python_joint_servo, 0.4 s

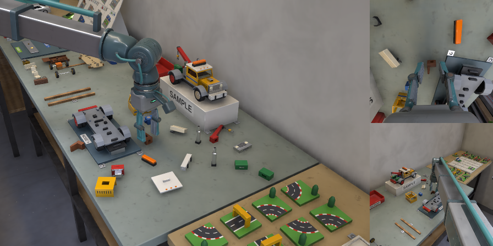R joints 42 81 219 208 0 -81 30, 700 -586 35, 0 0 -100, -95 -31 0, 36. Torso joints 708. Base. Camera 386 -1425 620, 39 76 -53, 89 -45 1
arm.servo_j([0.732, 1.418, 0.219, 0.208, -0.004, -1.421, 0.527])
arm.gripper.move(0.036)
torso.move(0.708)
base.move(0.000, 0.000, 0.000)

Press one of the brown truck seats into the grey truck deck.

arm.servo_j([0.732, 1.398, 0.220, 0.209, -0.004, -1.401, 0.534])
arm.gripper.move(0.000)
